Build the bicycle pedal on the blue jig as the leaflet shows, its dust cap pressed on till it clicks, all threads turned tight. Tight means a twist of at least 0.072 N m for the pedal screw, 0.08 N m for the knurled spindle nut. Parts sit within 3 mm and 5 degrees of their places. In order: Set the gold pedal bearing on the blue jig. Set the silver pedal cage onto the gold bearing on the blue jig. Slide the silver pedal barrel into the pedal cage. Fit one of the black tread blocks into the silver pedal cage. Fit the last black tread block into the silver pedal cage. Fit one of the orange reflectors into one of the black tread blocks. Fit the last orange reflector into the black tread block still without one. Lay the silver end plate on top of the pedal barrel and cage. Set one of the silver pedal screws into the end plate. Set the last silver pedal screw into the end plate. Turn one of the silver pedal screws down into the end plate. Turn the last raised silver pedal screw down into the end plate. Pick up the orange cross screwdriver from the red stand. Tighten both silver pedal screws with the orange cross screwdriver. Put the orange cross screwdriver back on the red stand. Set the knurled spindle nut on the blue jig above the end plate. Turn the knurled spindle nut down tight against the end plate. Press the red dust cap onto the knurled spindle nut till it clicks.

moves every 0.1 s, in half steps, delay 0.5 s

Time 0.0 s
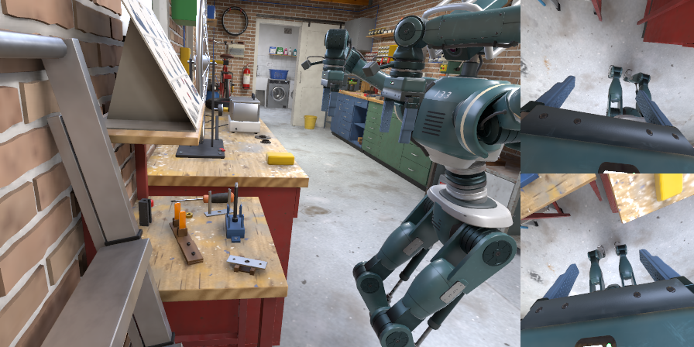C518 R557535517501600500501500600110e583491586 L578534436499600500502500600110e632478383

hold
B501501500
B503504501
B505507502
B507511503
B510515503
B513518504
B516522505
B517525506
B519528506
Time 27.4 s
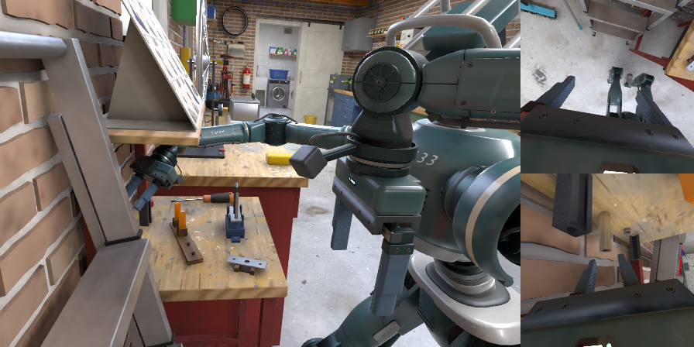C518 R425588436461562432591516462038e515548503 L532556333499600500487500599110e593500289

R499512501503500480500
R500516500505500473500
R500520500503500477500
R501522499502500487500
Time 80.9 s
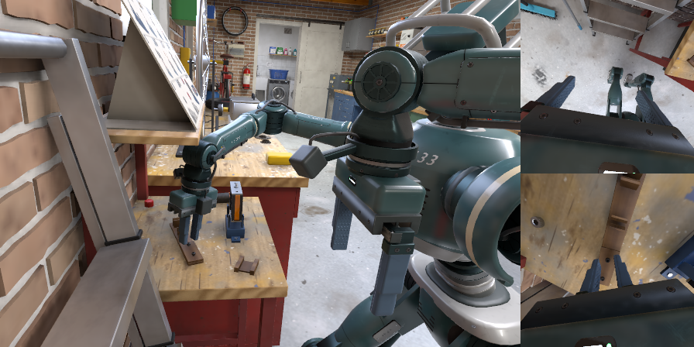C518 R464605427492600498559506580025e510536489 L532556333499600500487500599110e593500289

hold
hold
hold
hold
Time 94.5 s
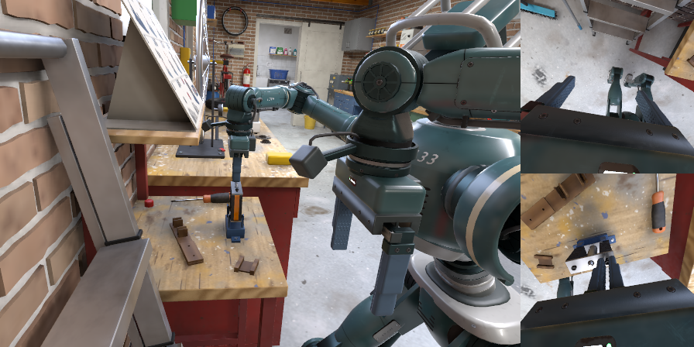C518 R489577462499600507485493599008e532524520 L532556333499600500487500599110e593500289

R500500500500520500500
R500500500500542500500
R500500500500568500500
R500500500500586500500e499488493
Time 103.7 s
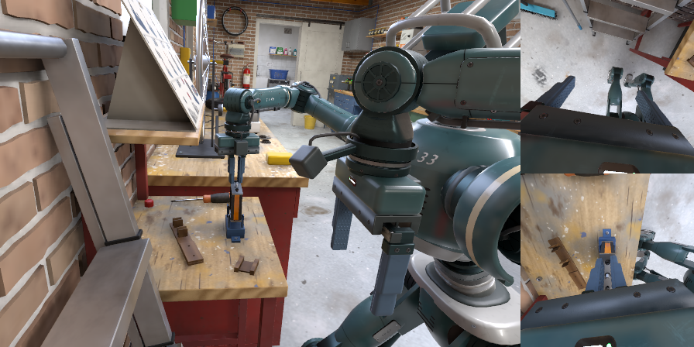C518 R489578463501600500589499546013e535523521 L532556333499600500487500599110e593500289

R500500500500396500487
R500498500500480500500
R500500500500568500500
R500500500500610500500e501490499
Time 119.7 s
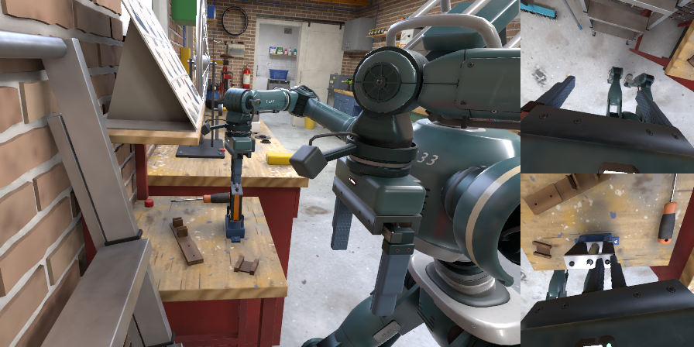C518 R489578462501600500461500592012e534527522 L532556333499600500487500599110e593500289

R500500500500618500500
R500500500500618500500e501490499
R500500500500618500500
R500500500500620500500e503486497
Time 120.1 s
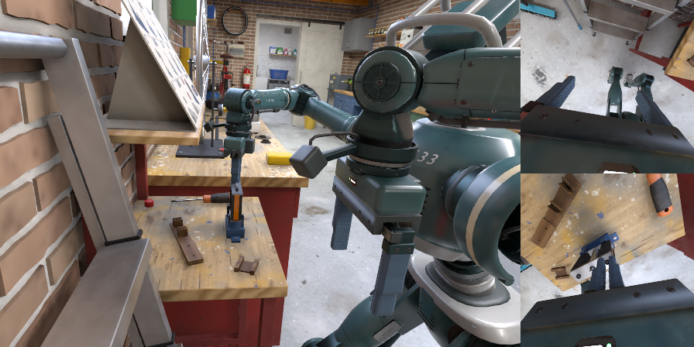C518 R489578463501600500525500597008e534526522 L532556333499600500487500599110e593500289

R500500500500618500500
R500500500500602500510
R500500500500522500505
R500500500500434500500e500502500
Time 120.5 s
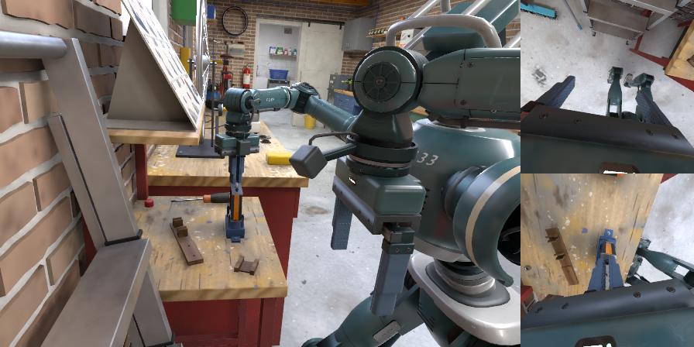C518 R489578463501600500590499543008e535524521 L532556333499600500487500599110e593500289

R500500500500390500500
R500498500500380500500
R500500500500380500500e499506501
R500500500500382500500
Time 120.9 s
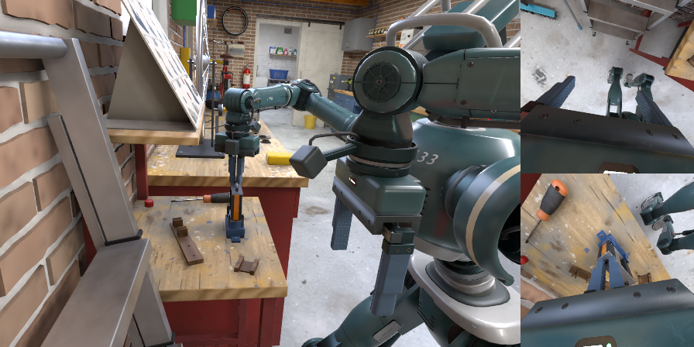C518 R489578463501600500592499461013e535521521 L532556333499600500487500599110e593500289

R500500500500380500500
R500502500500382500500
R500500500500380500500e499506501
R500500500500380500500
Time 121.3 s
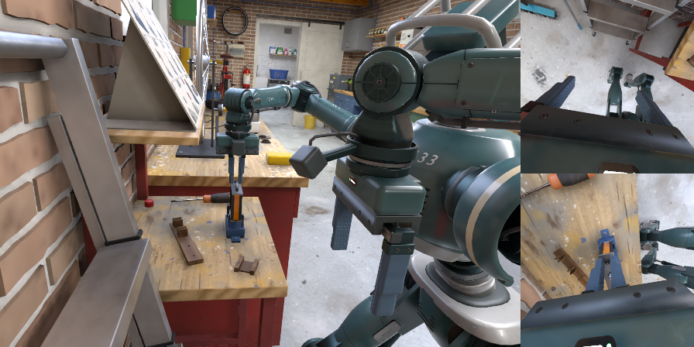C518 R489578463501600500597499525013e535523521 L532556333499600500487499599110e593500289

R500500500500380500500
R500502500500388500500
R500500500500432500500e500500500
R500500500500474500500
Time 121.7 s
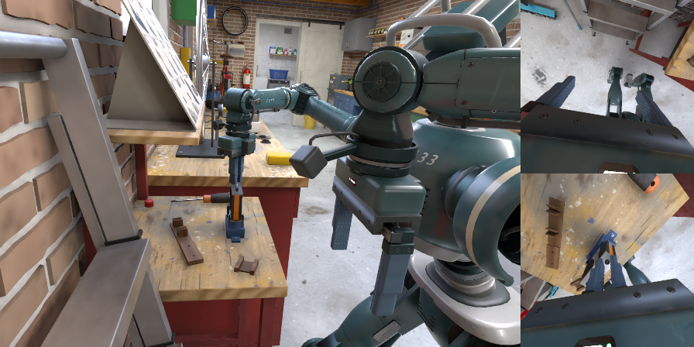C518 R489578463501600500542500591013e534525522 L532556333499600500487500599110e593500289

R500498500
hold
R500500500500508500487
R500500500500548500500
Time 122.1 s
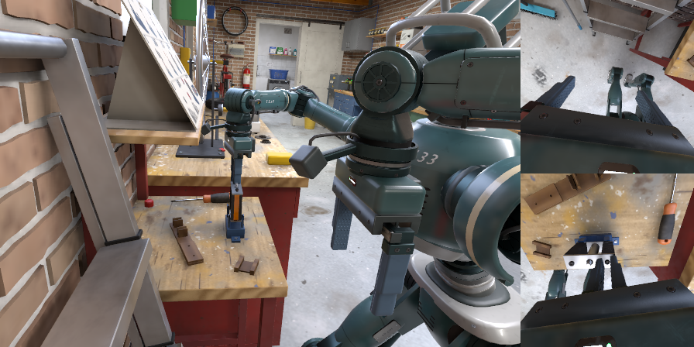C518 R489578463500600500459500591013e534527522 L532556333499600500487500599110e593500289

R500500500501594499500
R500500500501616499500e500492497
R500500500500618500500
R500500500500618500500e504488499
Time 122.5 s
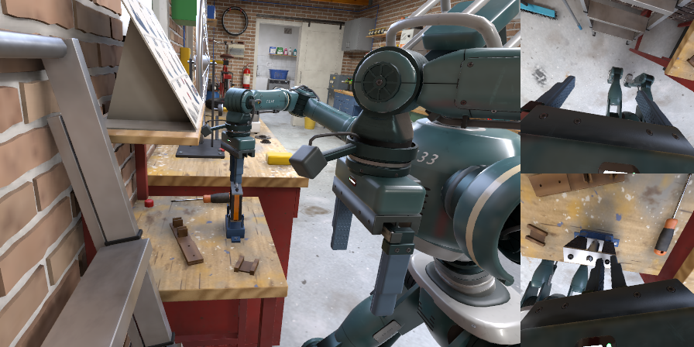C518 R489578463500600500449500586013e534527522 L532556333499600500487500599110e593500289

R500500500500620500500
R500500500500620500500
R500500500500620500500e504486499
R500500500500618500500
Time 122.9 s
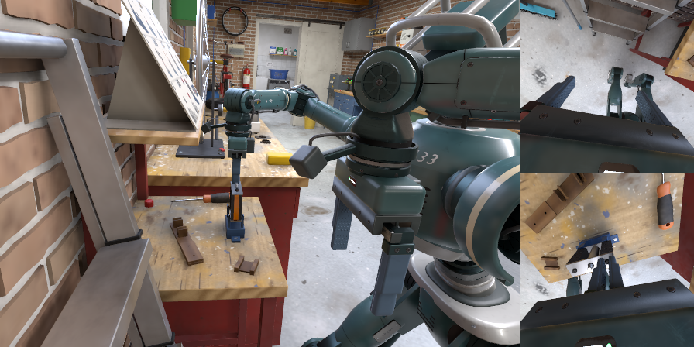C518 R489578463501600500503500600008e534526522 L532556333499600500487500599110e593500289

R500500500500620500500
R500500500500618500500
R500500500500602500510e503490497
R500500500500522500505
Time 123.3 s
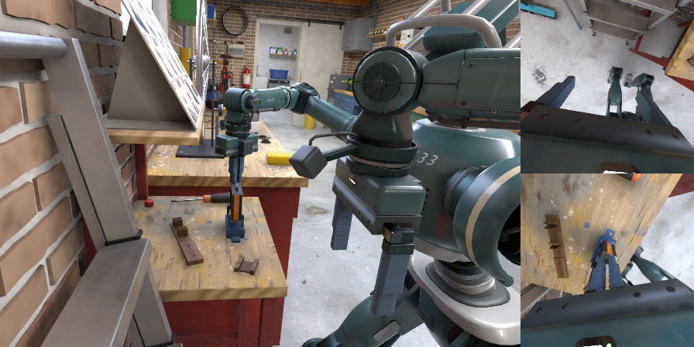C518 R489578463501600500579499561008e535524521 L532556333499600500487500599110e593500289

R500500500500434500500
R499500501500390500500e496510501
R500500500500380500500
R500500500500382500500
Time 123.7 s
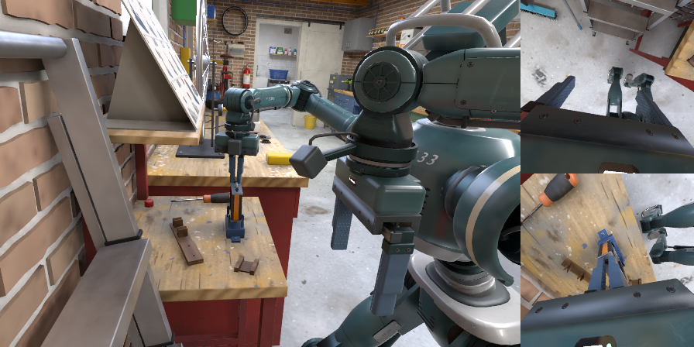C518 R489578463501600499598499478008e535522521 L532556333499600500487500599110e593500289

R500502500500380500500e499506501
R500500500500380500500
R501498499500380500500
R500500500500382500500e499508501
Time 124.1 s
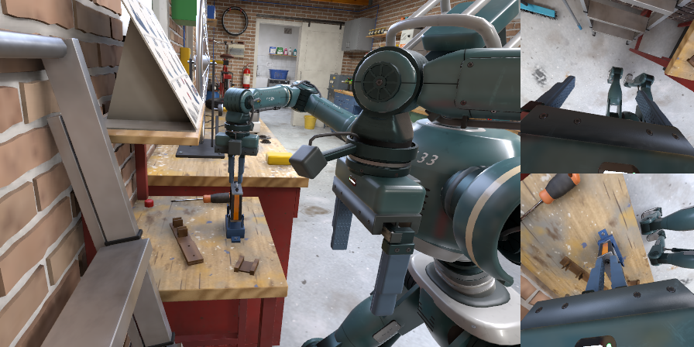C518 R489578463501600500600499503013e535523521 L532556333499600500487500599110e593500289

R500500500500382500500
R500500500500382500500
R500502500500396500488e499506501
R500500500500478500500
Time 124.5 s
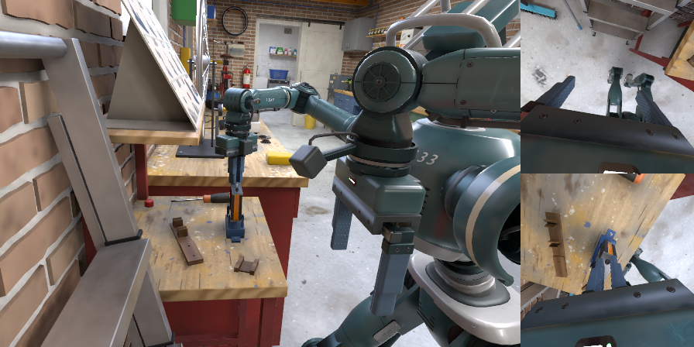C518 R489578463501600500561499579013e535524521 L532556333499600500487500599110e593500289

R500500500500566500500
R500500500500610500500e501492499
R500500500500620500500
R500500500500620500500e503488497
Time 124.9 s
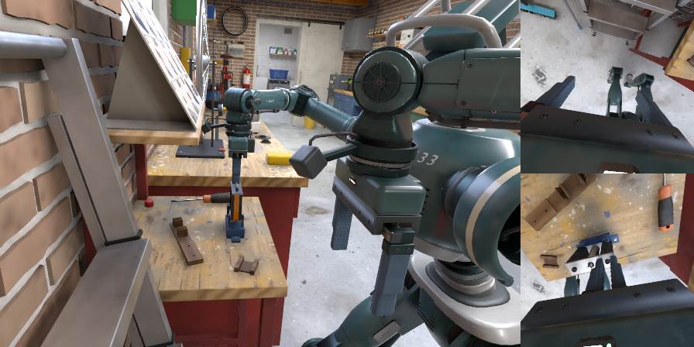C518 R489578463501600500478500598013e534527522 L532556333499600500487500599110e593500289

R500500500500620500500
R500500500500618500500
R500500500500620500500e503488497
R500500500500618500500
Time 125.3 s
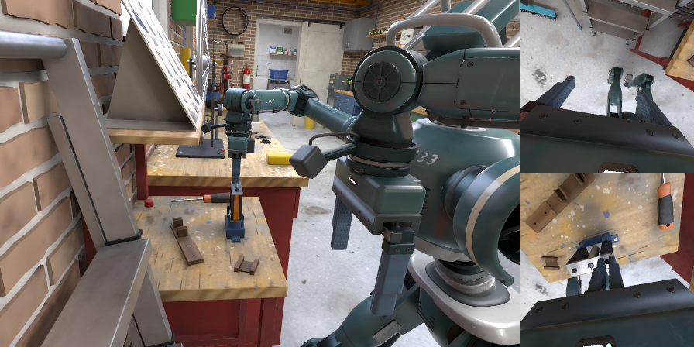C518 R489578463501600500503500600008e534526522 L532556333499600500487500599110e593500289

R500500500500620500500
R500500500500620500500e503488497
R500498500500602500510
R500498500500522500505
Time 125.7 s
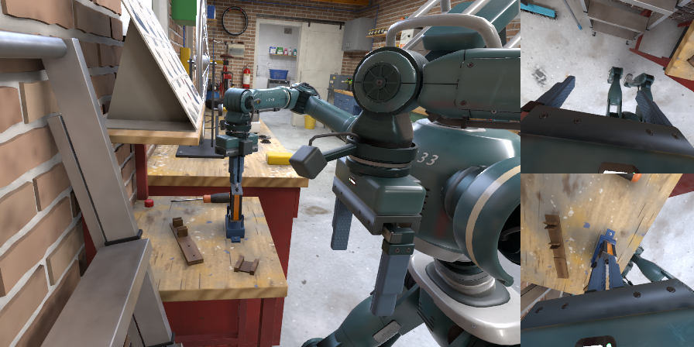C518 R489578463501600500579499561008e535524521 L532556333499600500487500599110e593500289

R500500500500434500500
R500502500500390500500e497510503
R500502500500382500500
R500500500500382500500
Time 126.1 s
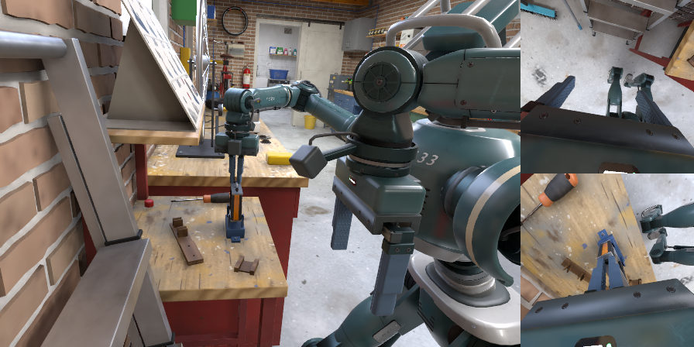C518 R489578463501600499598499478008e536522521 L532556333499600500487500599110e593500289

R500500500500380500500e497506500
R500500500500382500500
R500500500500380500500
R500500500500380500500e499508501
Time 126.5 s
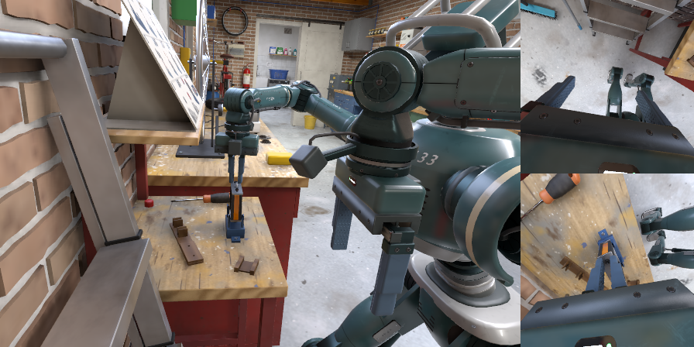C518 R489578463501600500600499504013e535523521 L532556333499600500487500599110e593500289

R500500500500380500500
R501500499500378500500
R500500500500396500488e500506503
R500500500500480500500
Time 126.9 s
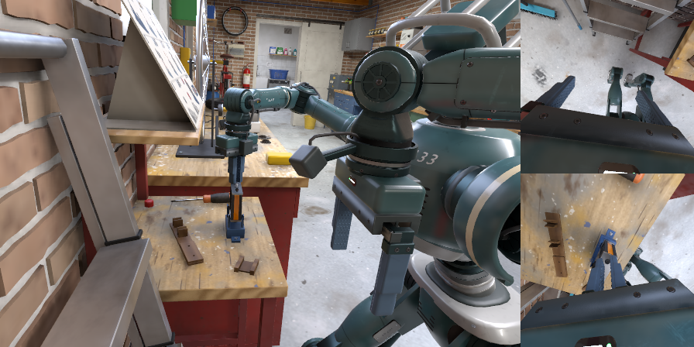C518 R489578463501600500561499579013e535524521 L532556333499600500487500599110e593500289

R500500500500568500500
R500500500500612500500e501492499
R500500500500620500500
R500500500500620500500e503488497
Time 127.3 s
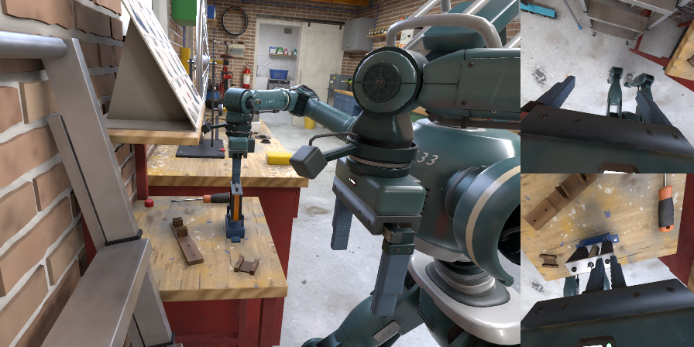C518 R489578462501600500477500597013e534527522 L532556333499600500487500599110e593500289

R500500500500620500500
R500500500500620500500
R500500500500620500500e503488497
R500500500500620500500
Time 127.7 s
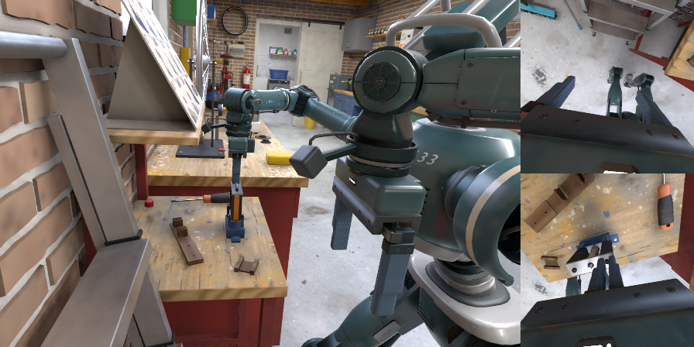C518 R489578463501600500502500600008e534526522 L532556333499600500487500599110e593500289

R500500500500618500500
R500500500500618500500e503488497
R500500500500604500510
R500500500500520500505
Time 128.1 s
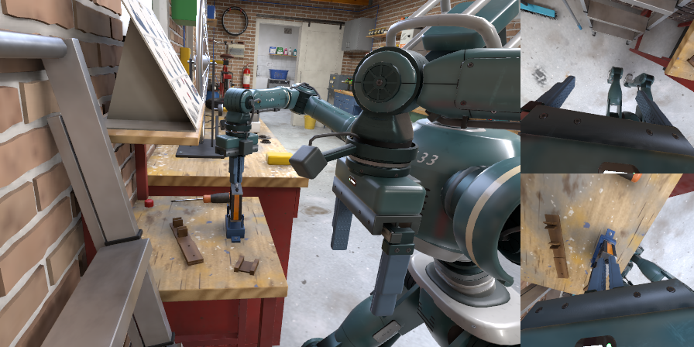C518 R489578463501600500579499561008e535524522 L532556333499600500487500599110e593500289

R500500500500434500500
R500500500500390500500e497506500
R500500500500382500500
R500500500500382500500
